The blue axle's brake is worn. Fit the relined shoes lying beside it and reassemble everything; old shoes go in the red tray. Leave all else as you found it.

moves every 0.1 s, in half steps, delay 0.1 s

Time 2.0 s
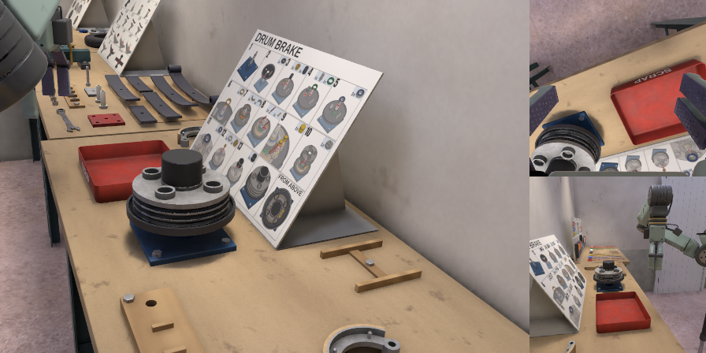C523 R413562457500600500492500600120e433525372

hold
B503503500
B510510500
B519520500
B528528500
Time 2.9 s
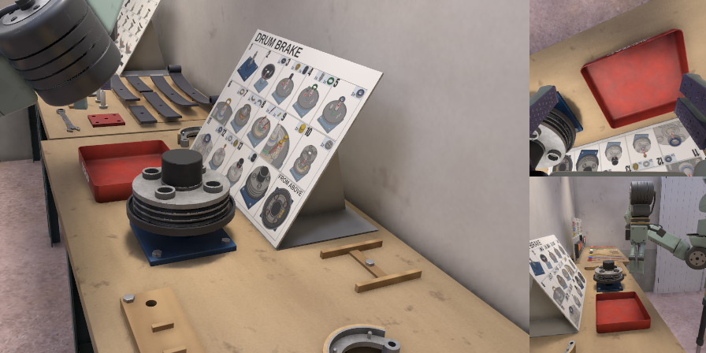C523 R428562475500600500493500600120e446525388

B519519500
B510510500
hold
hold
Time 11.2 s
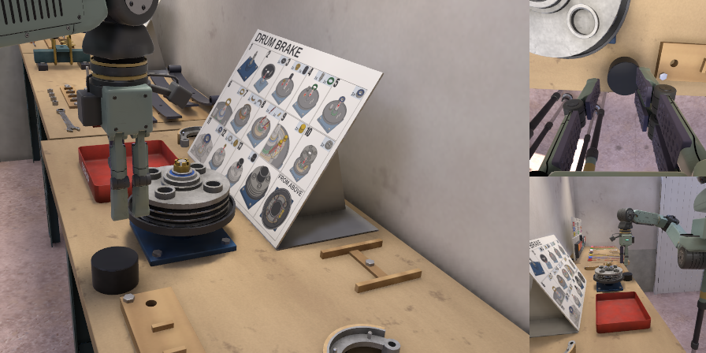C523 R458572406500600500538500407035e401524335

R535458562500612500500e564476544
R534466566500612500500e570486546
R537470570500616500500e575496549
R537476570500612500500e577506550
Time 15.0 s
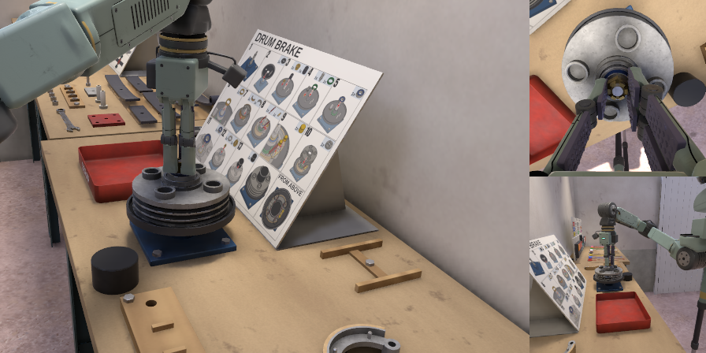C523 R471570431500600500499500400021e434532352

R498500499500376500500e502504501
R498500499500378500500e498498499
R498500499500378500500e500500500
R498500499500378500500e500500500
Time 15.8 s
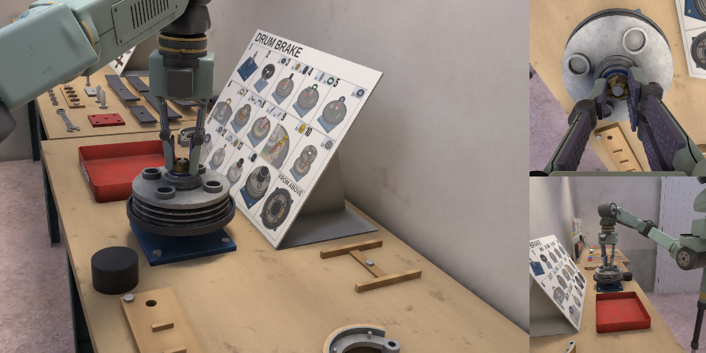C523 R471570431500600500599500516021e434532352

R501500498500380500500e500500500
R501500498500378500500e499496502
R501500498500378500500e502502501
R501500498500380500500e500500500
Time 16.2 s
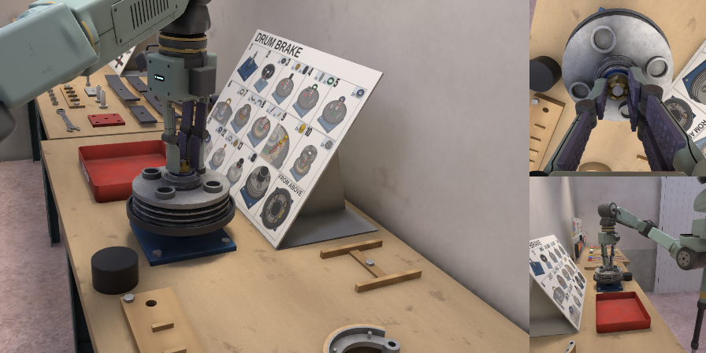C523 R471570431500600500551500586021e434532352

R501500498500378500500e500500500
R501500498500380500500e500500500
R500500500501378498500
R500500500501388498500e506512501
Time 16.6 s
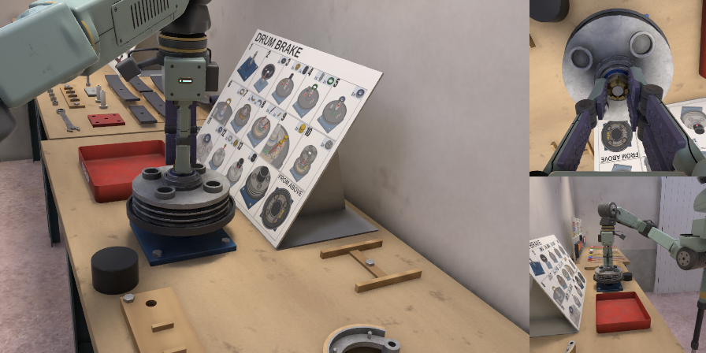C523 R471570431500600500467500594021e434533352

R500500500500422500500e498496499
R500500500500462500510
R500500500500490500508
hold
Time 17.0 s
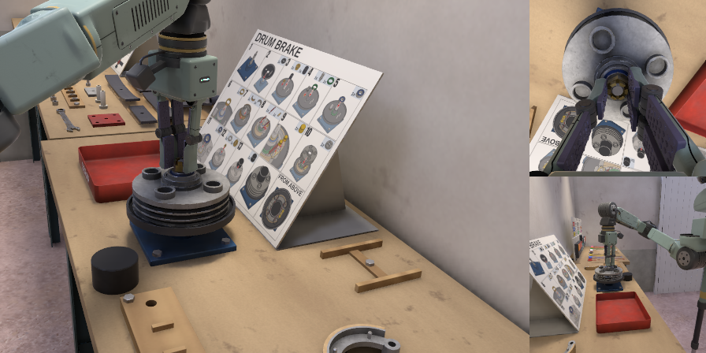C523 R471570431500600500422500562022e435534352

hold
hold
hold
R500500500500548500500
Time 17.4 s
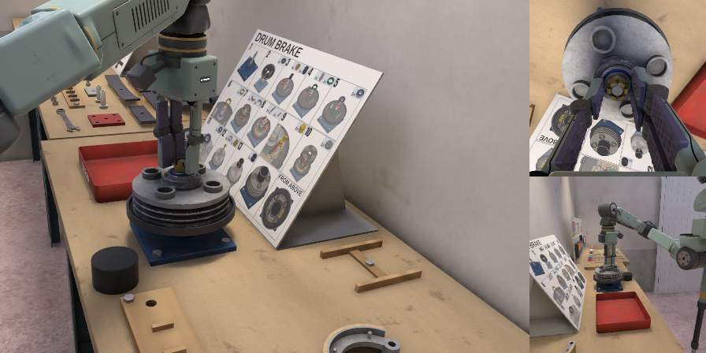C523 R471570431500600500421500561029e435534352

R500500500500596500500
R500500500500622500500e468442502
R500498500500622500500e476458501
R500498500500622500500e485474502
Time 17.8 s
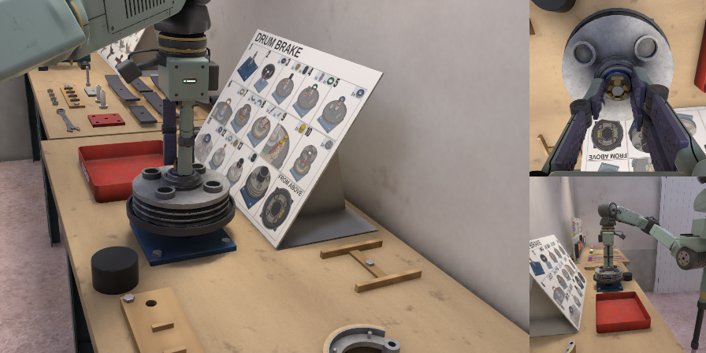C523 R471570431500600500475500597029e431527352

R500500500500622500500e497496501
R500500500500620500500e501504498
R500500500502620501500e498500499
R500500500500620500500e499500497
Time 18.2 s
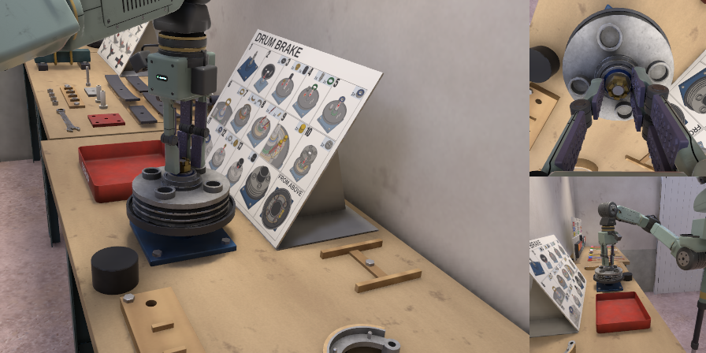C523 R471570431500600499550500587029e430524352

R500500500500622500500e500498500
R500500500500622500500e500500500
R500500500500622500500e503506499
R500500500500622500500e498500499
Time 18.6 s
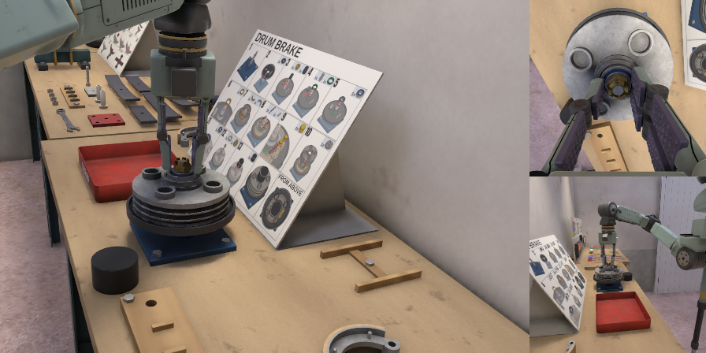C523 R471570431500600500600500508029e429524352

R500500500500622500500e498498499
R500500500500622500500e503504499
R500500500500620500500e498498499
R500502500500620500500e498498499
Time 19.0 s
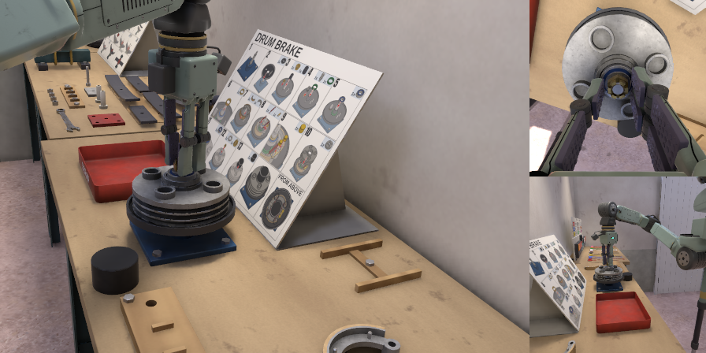C523 R471570431500600500569500428029e430524352

R500500500500620500500e500502500
R500500500500622500500e500502500
R500500500500624500500e503504499
R500500500500622500500e500500500
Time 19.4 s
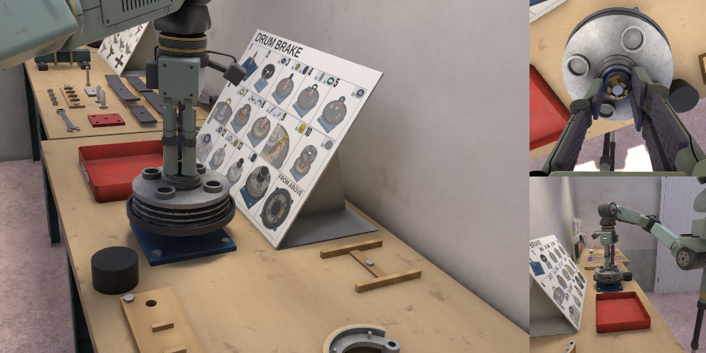C523 R471570431500600500490500401029e429524352

R500500500500622500500e497496501
R500500500500622500500e500500500
R500500500500614500480e496492500
R500500500502572501500
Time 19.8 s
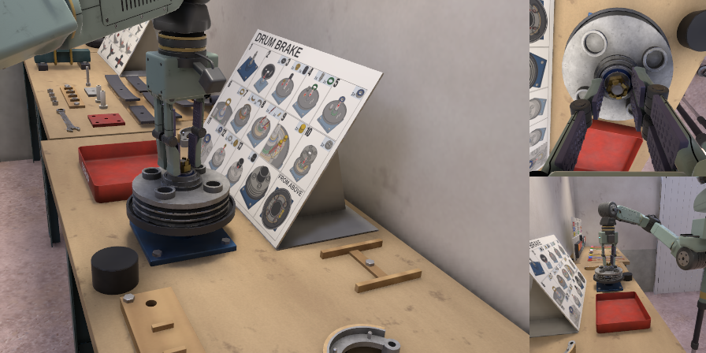C523 R471570431500600500417500444029e429524352

R500500500500530500500
hold
hold
hold
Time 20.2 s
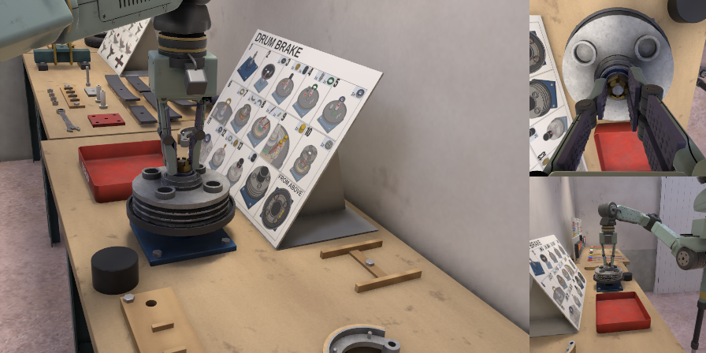C523 R471570431500600500407500464021e428522352

R500500500500490500500
R500500500500450500500
R500500500500408500500
R500500500500386500500
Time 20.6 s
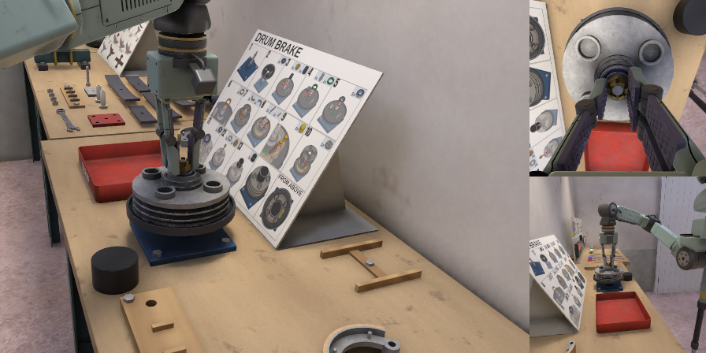C523 R471570431500600500418500443021e429524352

R500500500500380500500
R500500500500380500500e513526498
R500500500500378500500e502502501
R500500500500378500500e502502501
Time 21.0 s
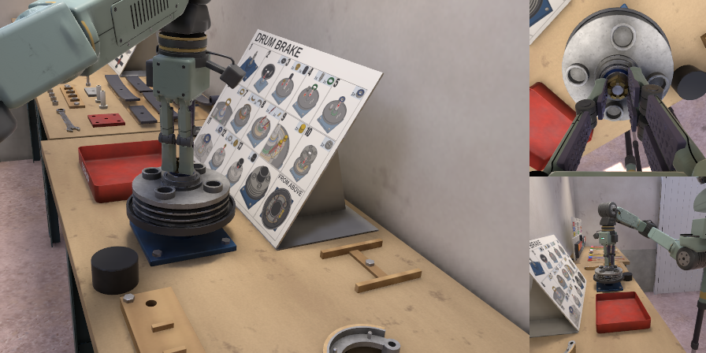C523 R471570431500600500489500401021e434532352

R500500500500380500500e500500500
R500500500500380500500e501504498
R500500500500378500500e500498500
R500500500500380500500e500500500
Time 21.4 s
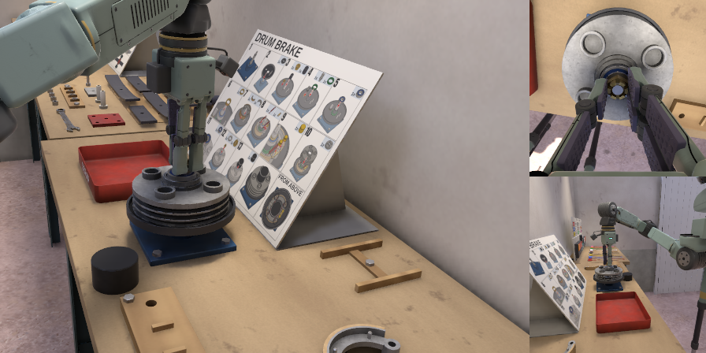C523 R471570431500600500569500428021e434532352

R500500500500378500500e502502501
R500500500500382500500e498498499
R500500500500378500500e501504498
R500500500500380500500e498500499
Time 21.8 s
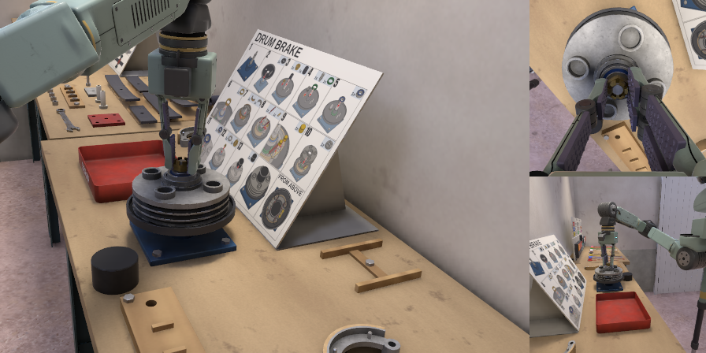C523 R471570431500600500600500506021e434532352

R500500500500378500500e494492499
R500500500500378500500e498498499
R500500500500378500500e498498499
R500500500500378500500e500506496
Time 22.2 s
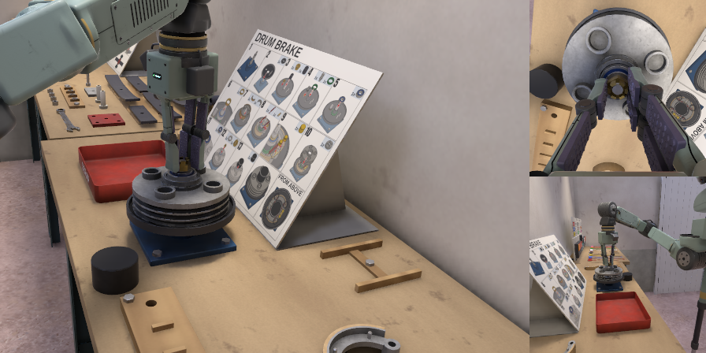C523 R471570431500600500560500580021e434532352

R500500500500378500500e498500496
R500500500500378500500e499500497
R498500499500380500500e501504498
R498500499500380500500
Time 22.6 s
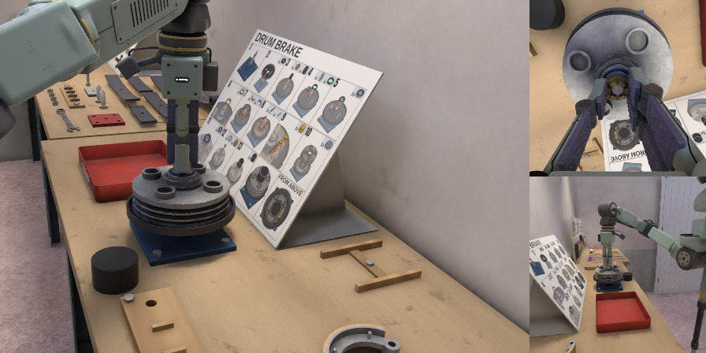C523 R471570431500600500477500597021e434532352

R500500500500386500500e504510500
R500500500500422500500e497494501
R500500500500464500510
R498500499500490500508
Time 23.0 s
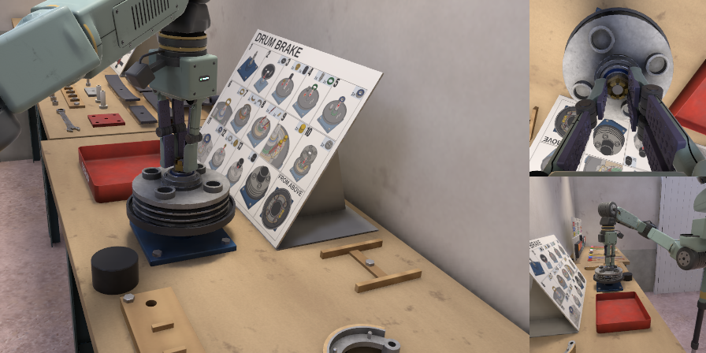C523 R471570431500600500422500563021e435534352

hold
R500498500
hold
hold
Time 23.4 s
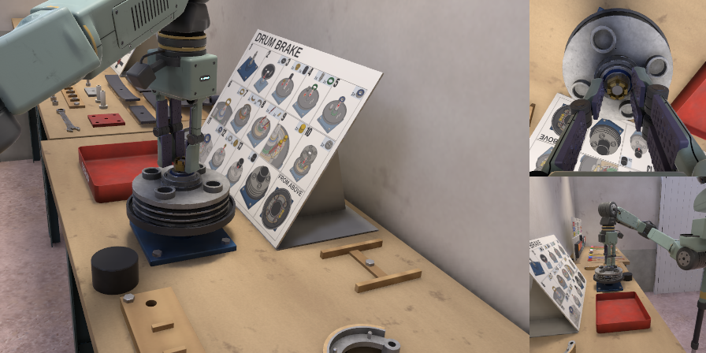C523 R471570431500600500421500561029e435534352

hold
R500500500500550500500
R500500500500598500500e475454499
R500500500500622500500
R500500500500620500500e478464501
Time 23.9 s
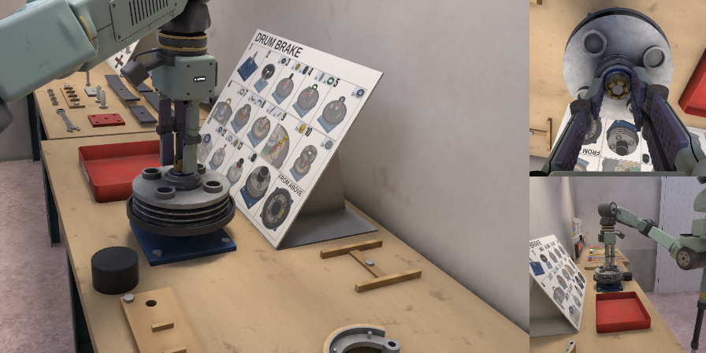C523 R471570431500600500446500584029e433529352

R501500498502622501500e486478500
R500500500502624501500e496494500
R500500500500622500500e501502498
R500500500500624500500e500502500
